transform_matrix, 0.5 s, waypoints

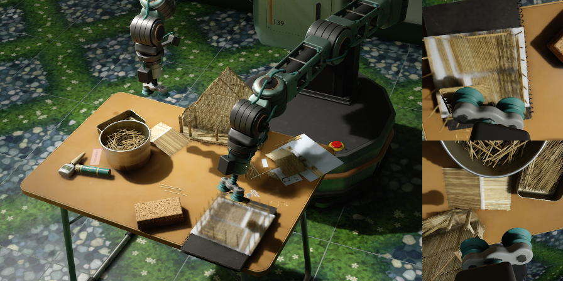R 599 -213 139, 0 0 -100, 0 -100 0, 40. L 817 112 88, 35 -11 -93, -39 -92 -4, 0. Camera 1853 678 1193, -67 -39 -63, -46 89 -6
right matrix: 1.000 0.001 0.000 0.599 0.001 -1.000 0.000 -0.213 0.000 0.000 -1.000 0.139; gripper: 0.040
left matrix: 0.850 -0.390 0.354 0.817 -0.376 -0.920 -0.112 0.112 0.369 -0.037 -0.929 0.088; gripper: 0.000

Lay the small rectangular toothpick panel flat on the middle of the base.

left matrix: 0.850 -0.391 0.353 0.817 -0.376 -0.920 -0.113 0.112 0.369 -0.036 -0.929 0.051
